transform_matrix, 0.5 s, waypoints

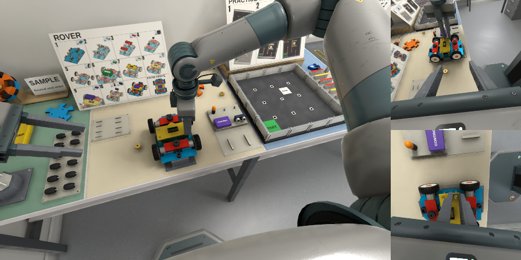R 502 -100 85, 0 0 -100, -97 24 0, 18. L 463 200 196, 0 -82 -57, -100 0 0, 70. Base. Camera 126 -19 591, 57 -17 -80, -27 -96 0
right matrix: -0.237 -0.971 0.005 0.502 -0.971 0.237 0.000 -0.100 -0.002 -0.004 -1.000 0.085; gripper: 0.018
left matrix: -0.002 -1.000 -0.003 0.463 -0.572 0.004 -0.820 0.200 0.820 0.000 -0.572 0.196; gripper: 0.070
base: 0.000 0.000 0.000

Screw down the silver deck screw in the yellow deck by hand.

right matrix: -0.442 -0.897 0.004 0.502 -0.897 0.442 -0.002 -0.100 0.000 -0.005 -1.000 0.085; gripper: 0.007
left matrix: -0.002 -1.000 -0.003 0.463 -0.570 0.004 -0.821 0.200 0.821 0.000 -0.570 0.196
